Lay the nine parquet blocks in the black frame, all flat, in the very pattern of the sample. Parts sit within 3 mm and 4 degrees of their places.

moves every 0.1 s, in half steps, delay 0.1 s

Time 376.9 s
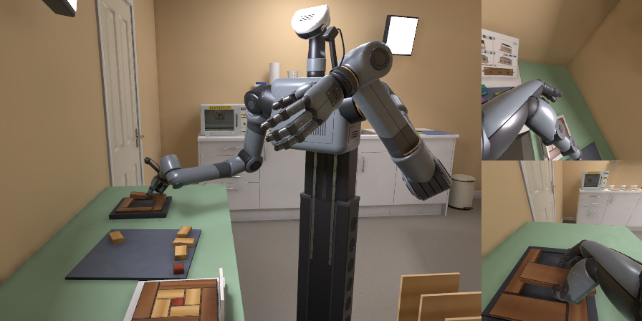C511 R401608613443582502509504599019t516522623i526572625m506545563r486543557e510571617 L515511421417544536521465591096t517513622i529394623m506393625r482393621e614551455

R484514585499502490500
R488514569499502494500
R491512551
R496508530
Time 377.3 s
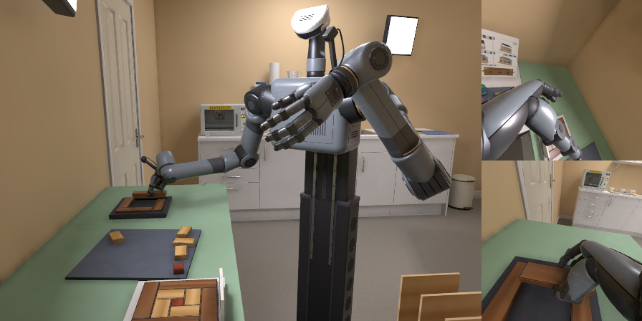C511 R397611632451587502511504599019t517522623i526572625m506545563r486543557e507568622 L515511421417544536521465591096t517513622i529394623m506393625r482393621e613551455

hold
R500498502
hold
hold
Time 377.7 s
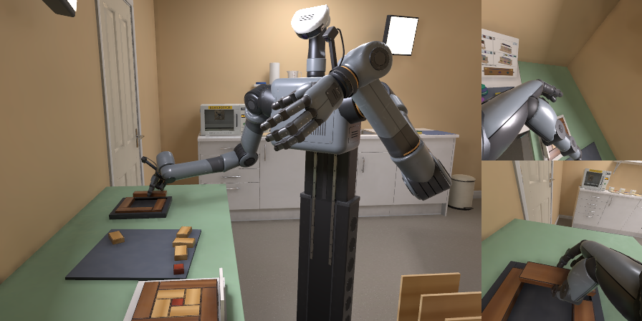C511 R396612636451587502511504599019t517522623i526572625m506545563r486543557e507568623 L515511421417544536521465591096t517513622i529394623m506393625r482393621e613551455

R505504497
R505508495502498502500
R505512497
R502514498
R499512496
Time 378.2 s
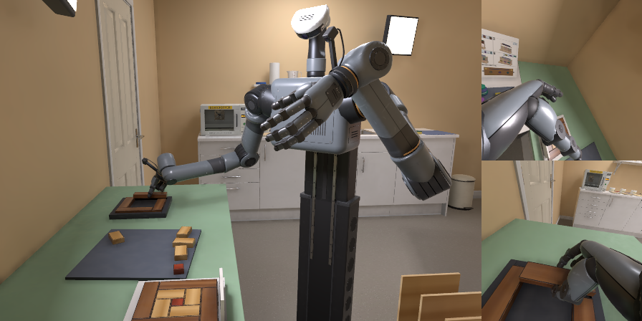C511 R397614635450587503510503599019t517522623i526572625m506545563r486543557e507568623 L515511421417544536521465591096t517513622i529394623m506393625r482393621e613551455

R497508495
R499506496
R500506498
R500506500
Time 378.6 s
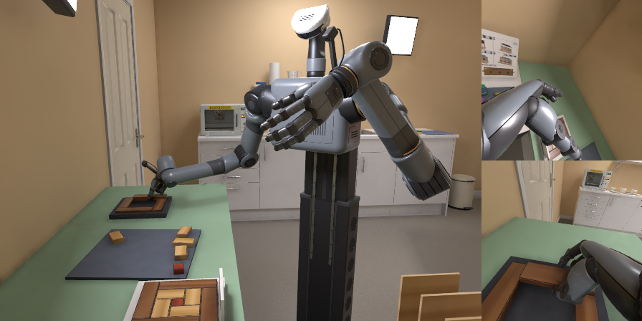C511 R396616635450587503510503599019t516522623i526572625m506545563r486543557e507568622 L515511421417544536521465591096t517513622i529394623m506393625r482393621e613551455

R502504500
R502500502
R503500505
hold
